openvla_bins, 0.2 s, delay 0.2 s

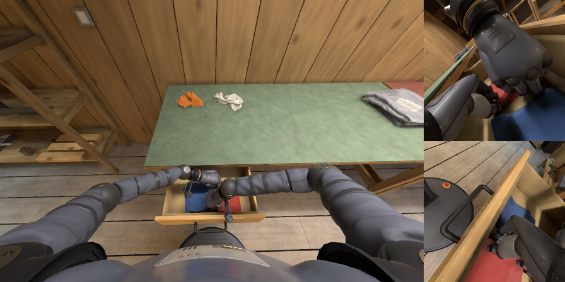R 31 331 718, 31 58 75, -95 21 23, 0, tips 15 37 126, 20 52 126, 4 52 126, -12 48 122, -28 49 110. L 26 249 782, 30 58 76, -95 21 22, 0, tips 15 -36 126, 22 -52 126, 4 -49 127, -12 -47 122, -28 -49 109. Base. Head 0 52. Camera 1453, 0 -62 -79

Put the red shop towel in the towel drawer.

129 125 124 128 127 129 0 128 128 128 128 128 128 128 128 128 128 128 128 128 128 128 130 126 124 128 128 128 0 130 122 123 127 133 125 128 129 126 128 128 128 128 128 128 128 128 128 128 128
